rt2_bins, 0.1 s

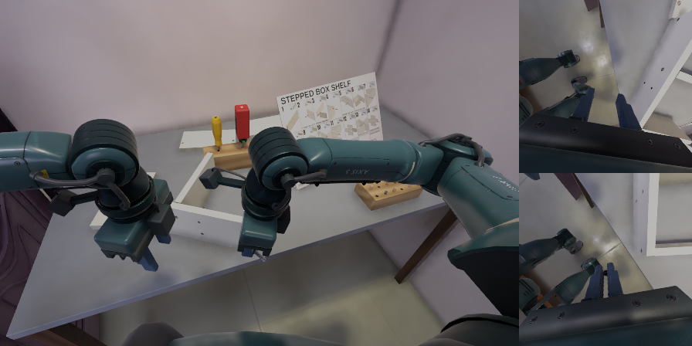R 333 -103 189, 9 18 -98, 89 -45 0, 8. L 372 47 208, 3 1 -100, 86 -51 2, 40. Base. Head -22 42. Camera 107 -33 579, 69 -28 -67, -37 -93 0

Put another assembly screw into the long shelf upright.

0 128 128 128 128 128 128 255 128 128 128 128 128 128 163 127 137 124 128 128
